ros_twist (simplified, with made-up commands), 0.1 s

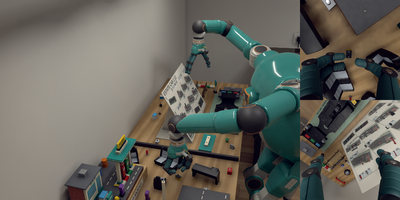R 390 -291 1059, 0 -1 -100, 83 56 -1, 126, tips 0 -75 146, 12 74 147, -12 74 147. L 513 333 841, 1 0 -100, 79 61 1, 20, tips 0 19 129, 12 -18 131, -12 -18 130. Base. Camera 505 1319 1688, 9 -89 -46, -100 -8 -6

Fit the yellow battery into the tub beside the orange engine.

right_twist: {linear: {x: 0.000, y: 0.000, z: 0.000}, angular: {x: 0.00, y: 0.00, z: 0.00}}
right_gripper: {position: 0.126}
right_thumb: {thumb_x: 0.000, thumb_y: 0.000, thumb_z: 0.000}
right_index: {index_x: 0.000, index_y: 0.000, index_z: 0.000}
right_middle: {middle_x: 0.000, middle_y: 0.000, middle_z: 0.000}
left_twist: {linear: {x: -0.010, y: -0.002, z: -0.079}, angular: {x: 0.00, y: 0.00, z: 0.00}}
left_gripper: {position: 0.021}
left_thumb: {thumb_x: 0.000, thumb_y: 0.000, thumb_z: 0.000}
left_index: {index_x: 0.000, index_y: 0.000, index_z: 0.000}
left_middle: {middle_x: 0.000, middle_y: 0.000, middle_z: 0.000}
cmd_vel: {linear: {x: 0.000, y: 0.000}, angular: {z: 0.00}}
